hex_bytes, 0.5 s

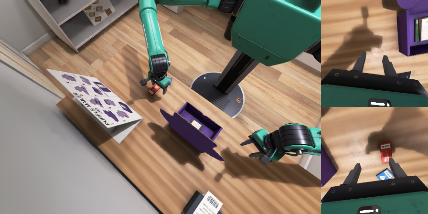R -16 725 390, -2 100 -2, -73 0 69, 75. L 380 661 48, -17 98 -10, -49 0 87, 45. Base. Camera 1628, -1 94 35, 100 1 0

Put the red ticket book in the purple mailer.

7D99B48978047C881050580180180180080080097F800800800
